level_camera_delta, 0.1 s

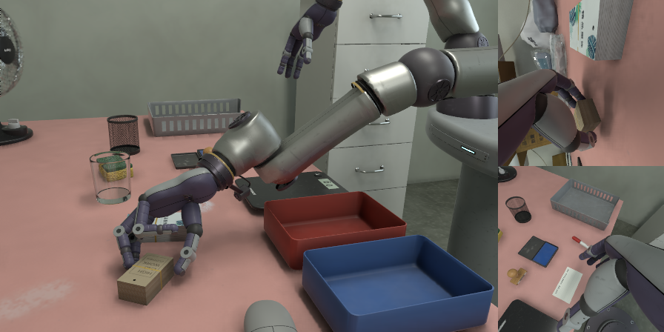R 113 118 1088, -23 88 -41, -33 33 89, 106, tips 16 -12 136, 28 115 137, 6 116 138, -18 116 134. L -131 348 566, -10 65 -76, 99 -1 -14, 56, tips 17 -18 137, 26 -89 138, 5 -91 137, -11 -30 86. Camera 373, 0 33 94, 100 -1 0

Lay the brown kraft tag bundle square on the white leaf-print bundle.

L500502501500500500506t500505500i500498500m500500500r500500502
